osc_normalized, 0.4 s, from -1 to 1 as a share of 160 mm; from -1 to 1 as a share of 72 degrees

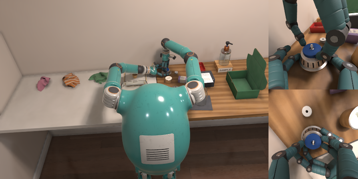R 648 -137 44, -2 -1 -100, -91 42 1, 45, tips 0 -33 145, 12 29 147, -12 29 147. L 645 -131 19, 24 -92 -31, -97 -21 -14, 78, tips 0 41 146, 12 -69 147, -12 -40 147. Base. Camera -953 37 1216, 76 5 -65, 0 -100 -8

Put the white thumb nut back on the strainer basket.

[-0.048, -0.228, 0.171, 0.003, -0.001, 0.014, 0.26, 0.000, 0.010, 0.000, 0.000, 0.016, 0.001, 0.000, 0.009, 0.001, 0.000, 0.000, 0.000, 0.000, 0.000, 0.000, 0.00, 0.000, 0.000, 0.000, 0.000, 0.000, 0.000, 0.000, 0.000, 0.000, 0.000, 0.000, 0.000]
